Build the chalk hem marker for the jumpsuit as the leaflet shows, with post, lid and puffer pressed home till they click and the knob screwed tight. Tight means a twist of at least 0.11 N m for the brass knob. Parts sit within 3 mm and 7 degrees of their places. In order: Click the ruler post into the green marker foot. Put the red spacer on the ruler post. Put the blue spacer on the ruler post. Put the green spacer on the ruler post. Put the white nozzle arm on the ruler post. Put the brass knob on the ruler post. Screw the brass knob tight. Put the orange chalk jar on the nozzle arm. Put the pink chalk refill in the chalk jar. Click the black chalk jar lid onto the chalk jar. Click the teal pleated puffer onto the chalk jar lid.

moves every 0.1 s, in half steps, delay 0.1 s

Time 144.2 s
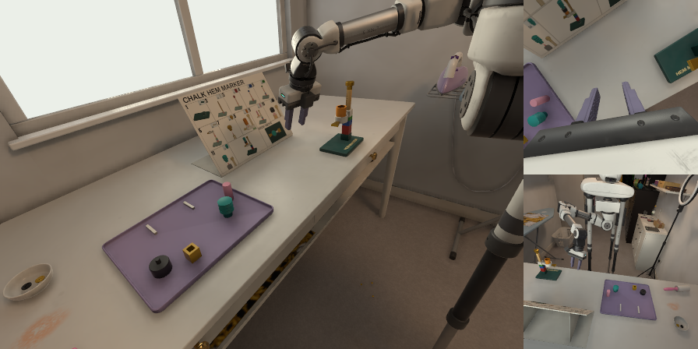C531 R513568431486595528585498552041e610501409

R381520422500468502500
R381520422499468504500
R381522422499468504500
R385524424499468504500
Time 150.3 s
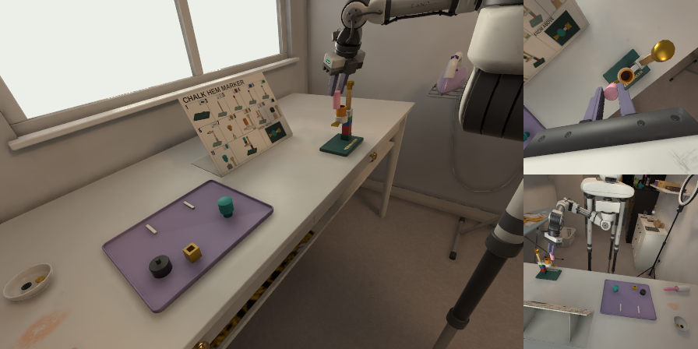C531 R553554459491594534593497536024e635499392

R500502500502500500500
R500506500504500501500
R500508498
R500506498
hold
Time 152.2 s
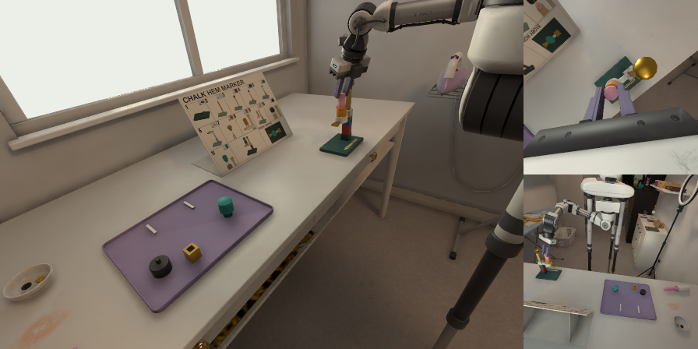C531 R560559467490593535593497536024e638504392

hold
hold
R500516500
R500530500
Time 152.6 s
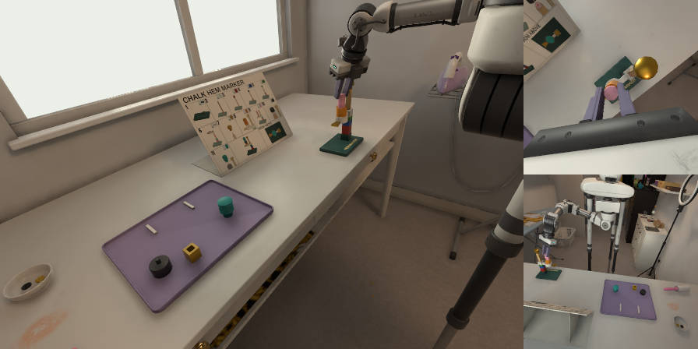C531 R560559467490593535593496536024e638504392

R500538500
R500536500
R500530500
R500522500
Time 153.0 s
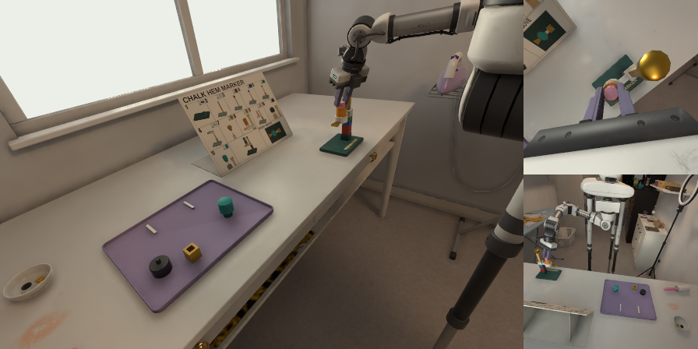C531 R561567467490593535593496536024e638507393

hold
hold
R500514500498500500513
hold
hold
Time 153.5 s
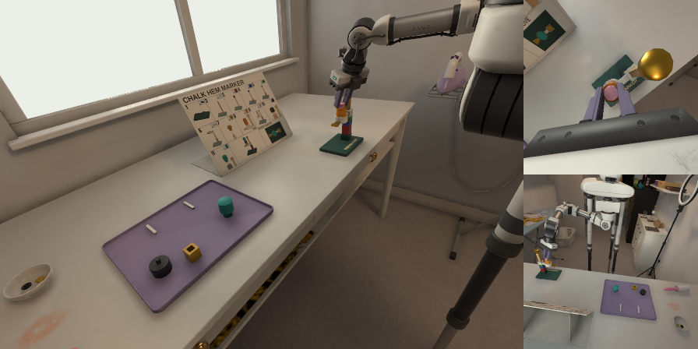C531 R561567467490593536593496536024e638507393

hold
hold
hold
R500508500
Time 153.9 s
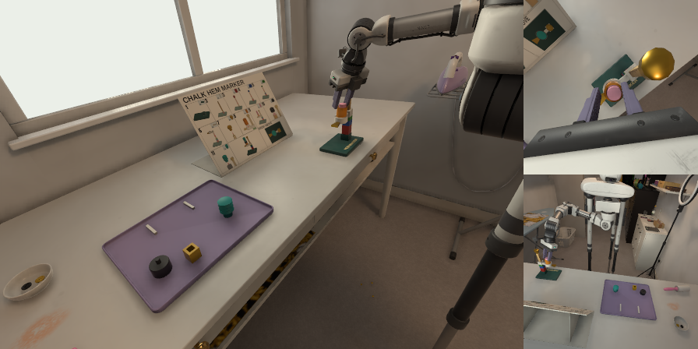C531 R560567467490593536593496536037e638507393

R501488492
R499468478498498502503
R474460452498494502500
R445472430498490500506
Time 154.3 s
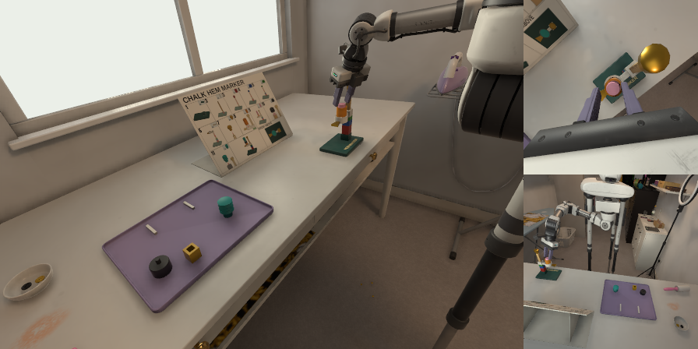C531 R560563464490593535593497537037e639506391

R418492415496484497500
R407508409496482499504
R403514407496482499500
R403514407498482500503
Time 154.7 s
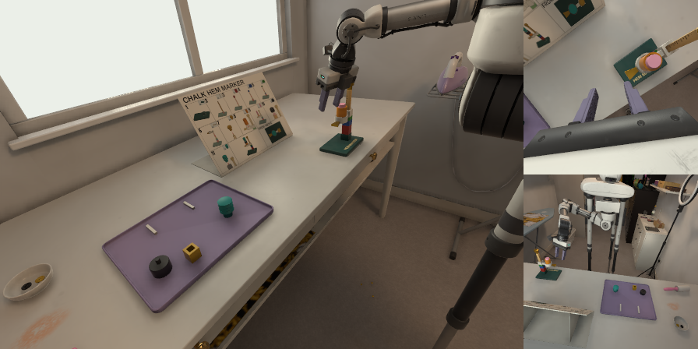C531 R543562446487594532588497547047e635502393

R403514407498480500500
R403514409498480500503
R403516409496480499500
R403516407496482501500
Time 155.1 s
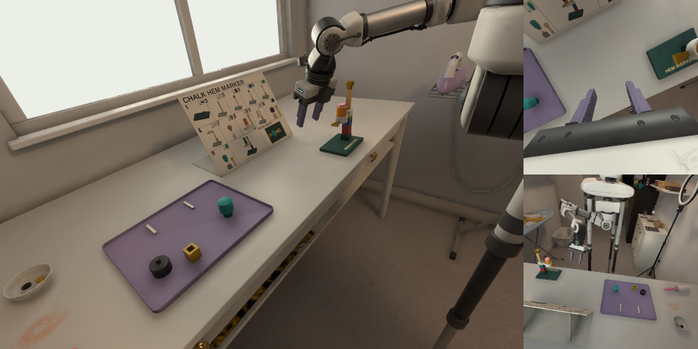C531 R523565426483594529581496559053e624499402

R403516407498482502500
R403516407498482502504
R403516407498480500500
R403516407498480500500
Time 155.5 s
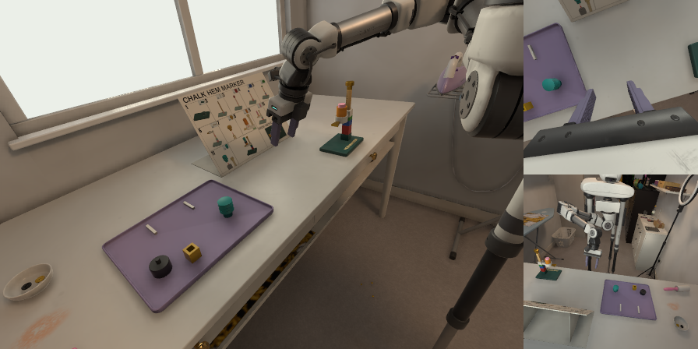C531 R503568407479595524573498569057e604498411

R403518407500482502500
R403518407500482502500
R403518407500480502500
R405520407498480502503
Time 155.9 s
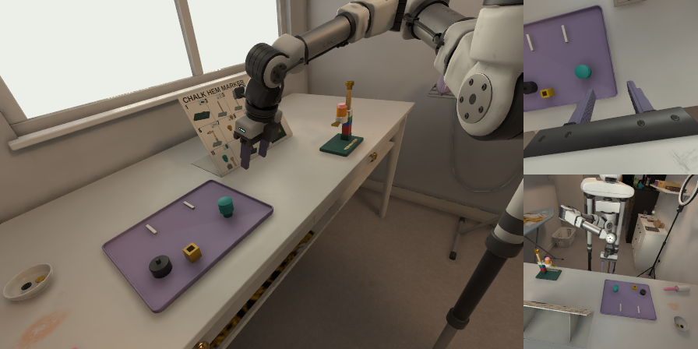C531 R482572387476595521562498578057e578499416

R405520409497482504500
R403520409499482504500
R403520407500480502500
R405520407500480502500
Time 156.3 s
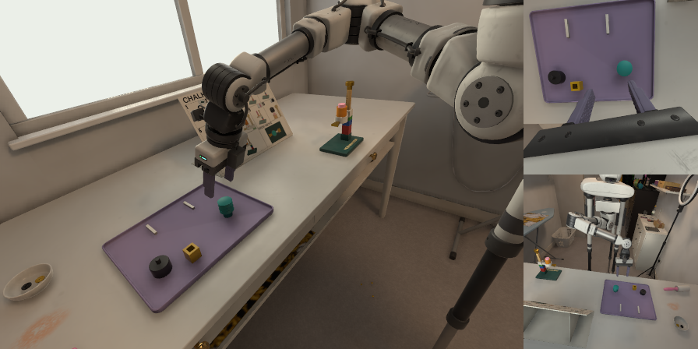C531 R462576368472595517551499586060e551502414

R405520409501482504500
R405520409501482504500
R409524413499482504500
R419532425500484502500
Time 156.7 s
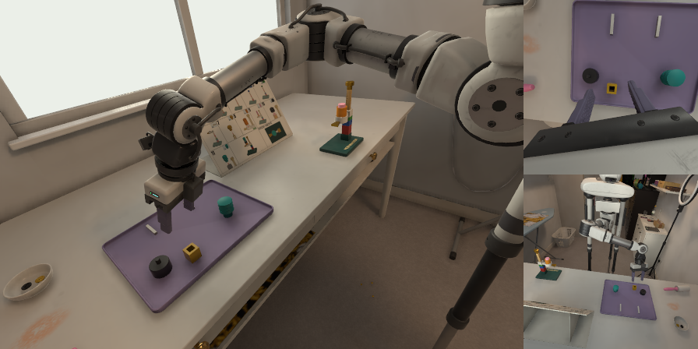C531 R443581348469594514539499592060e526507403

R446540453500490502500
R472542480
R490530499500498502500
R497514504
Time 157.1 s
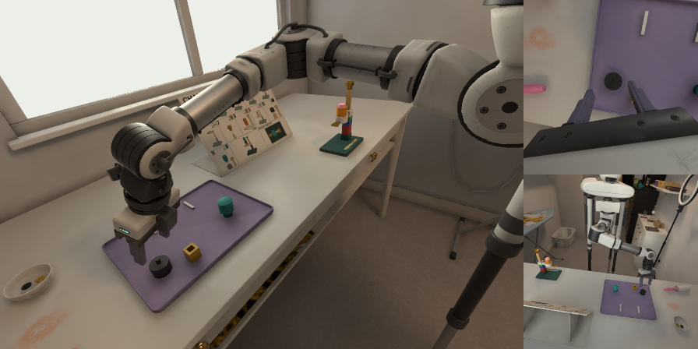C531 R433589340468594512534500594060e514513395

R500504502
hold
hold
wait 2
R493520505
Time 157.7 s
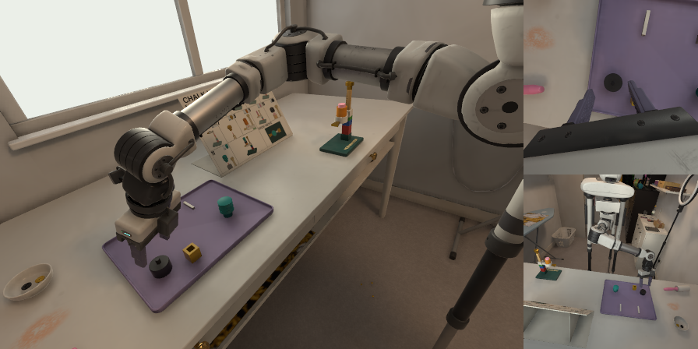C531 R433590340467594512533500594060e514514395

R487542508
R487552506
R491550505
R496544503
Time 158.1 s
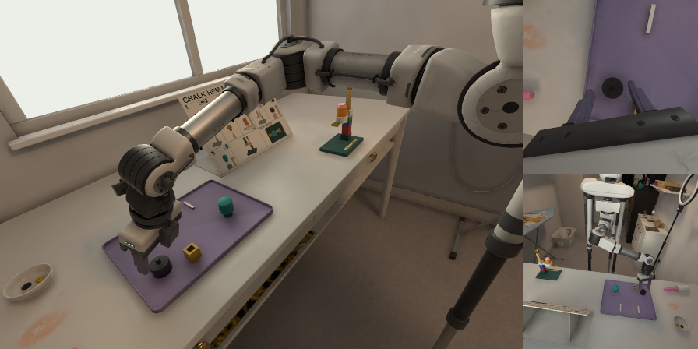C531 R430598341467594511533500594060e513518394

R498538502
R500526498
R500516498
R500508500
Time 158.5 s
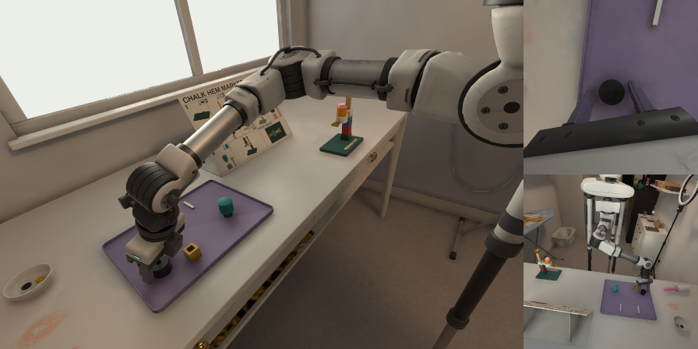C531 R430605341467594512533500594060e511523394

hold
hold
R500500500500500500472
hold
hold
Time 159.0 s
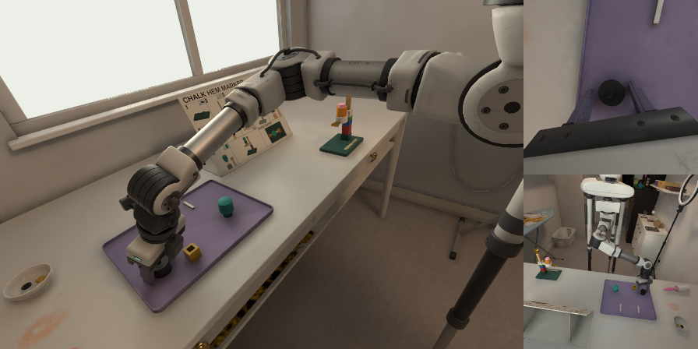C531 R430606341467594512533500594059e511523394

hold
hold
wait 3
R502472500
R505444505500502500500
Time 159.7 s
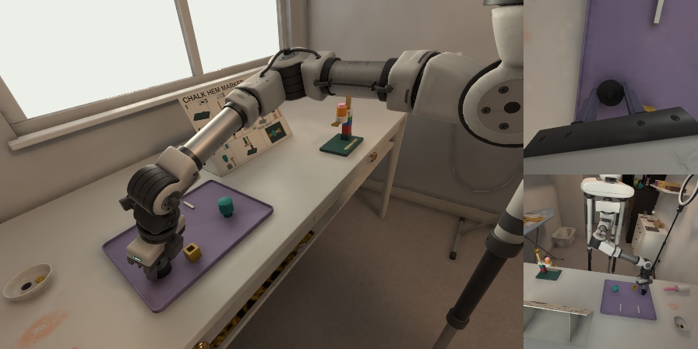C531 R430606341467594512533500594041e511523394

R527432526500506500500
R554438549500512498500
R579450573498516498500
R594462585499518496500
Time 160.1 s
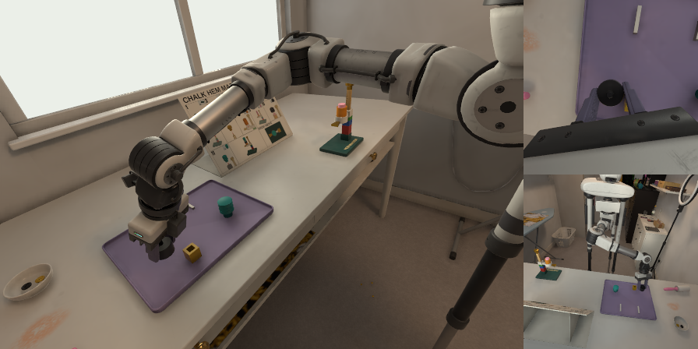C531 R436594346468594513537500593041e518516399

R601468592499520496500
R601468592501522496500
R601470592501522496500
R601470592501522496500
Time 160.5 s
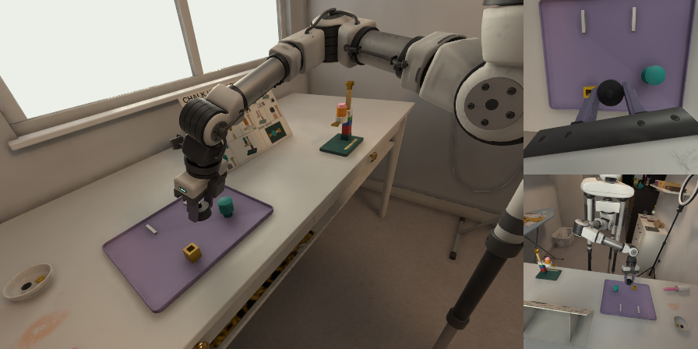C531 R456586365471594517550500587041e539508411

R601470594500522498500
R601470594500520498500
R601470592500520498500
R601472592500522498500
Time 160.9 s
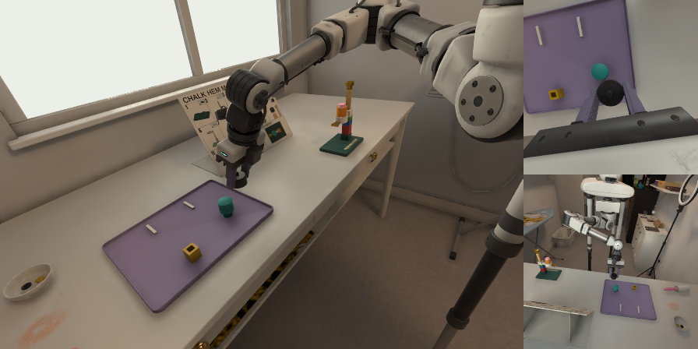C531 R477579384475595521562499578041e566502417

R601472592502522498500
R601472592502520498500
R601472592502520498500
R601474592502522498500e618510465
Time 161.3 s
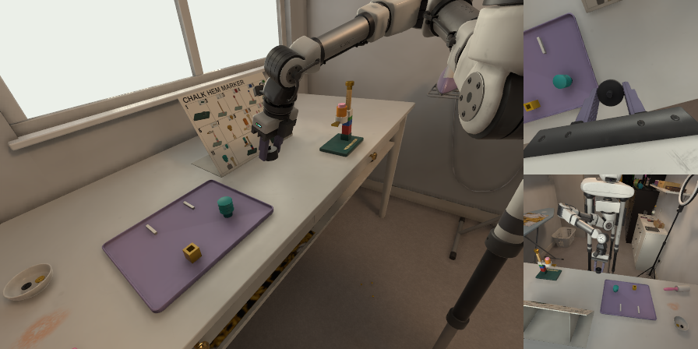C531 R498573403479595525573498568041e594498414

R601476592502522498500e614528465
R601476592502520498500e602524459
R603476594504520499500
R601476592504522501500
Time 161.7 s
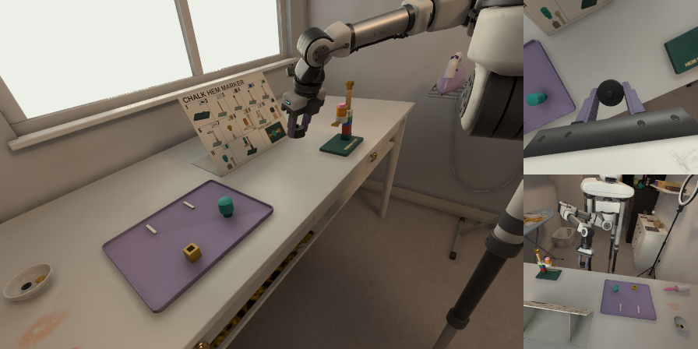C531 R519568422484594529583497556041e618502406

R601476592504522501500
R601476592502520500500
R597480589502518500500
R590484582504516501500
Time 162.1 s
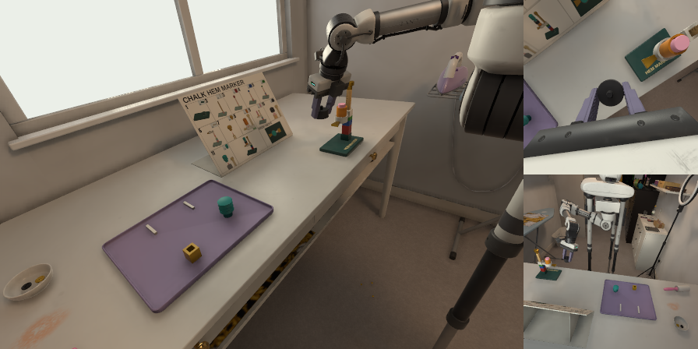C531 R540563442488594533590496543041e633502396

R570496564504510501500
R549506545
R527508524
R511504509
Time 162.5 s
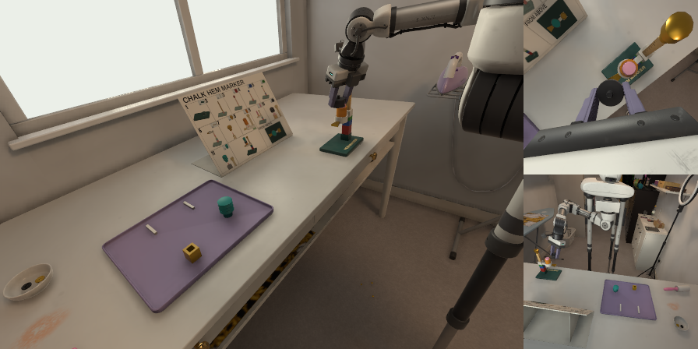C531 R555562455490593535593496536041e639504390

hold
hold
hold
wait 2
R508498519
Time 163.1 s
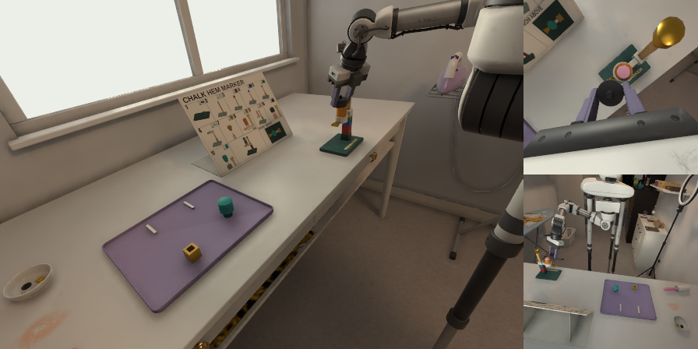C531 R557562457490593535593496536041e640505390

R517498539
R520504545
R519510541
R511518526
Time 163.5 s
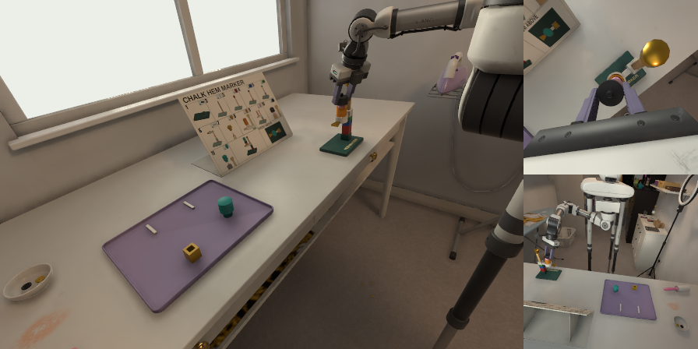C531 R560562464490593535593496536041e639506391

R505522511
R502522502
R500518500
R500510500
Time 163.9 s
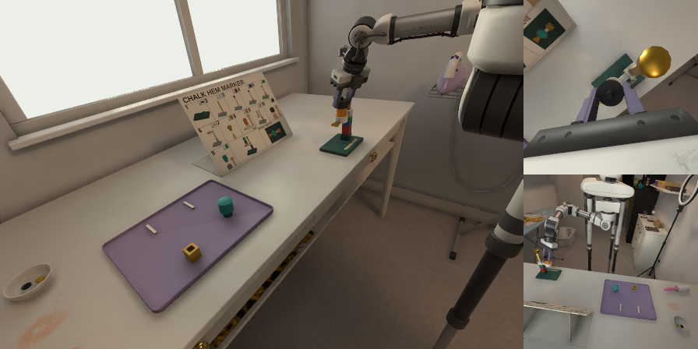C531 R561567466490593535593496536041e639508392

hold
hold
R500508498502500498500
R500516498504500497500
R500522498504500497500
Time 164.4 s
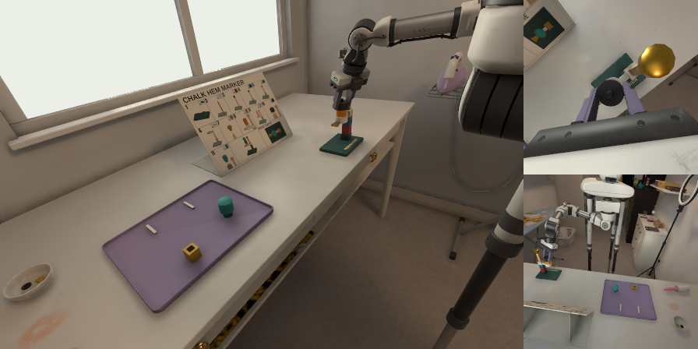C531 R561568466490593536593496536041e639509392

R500528498503500494500
R500534498501502494500
R500538498501502496500
R502536498498500498500
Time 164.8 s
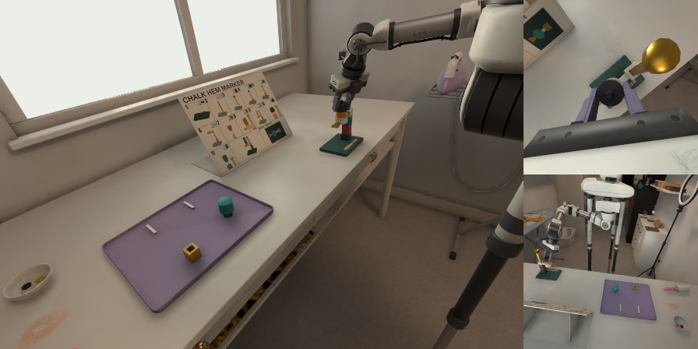C531 R561569466493591541593491536041e639508392

R502536500
hold
hold
R502524500490500501500
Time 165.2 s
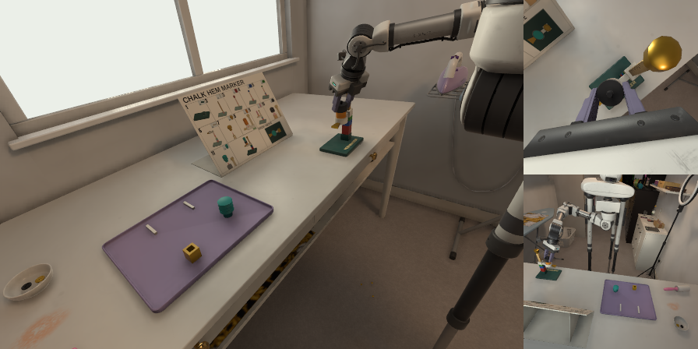C531 R560569466493590543593490536041e639508392

R504514501487500504500
R504506503487500504500
R502500500489500505514
R502500500
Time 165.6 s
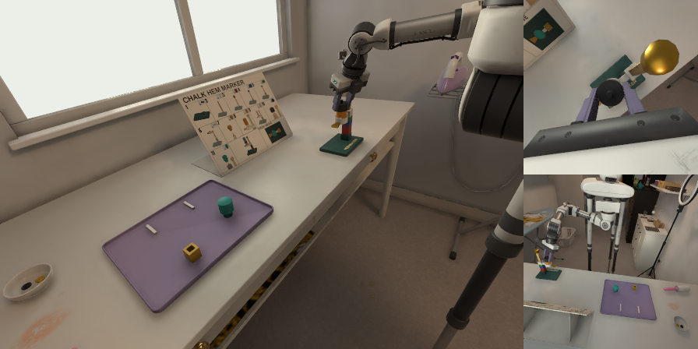C531 R561569466491592539593494536041e639509392

hold
R500502498
hold
hold
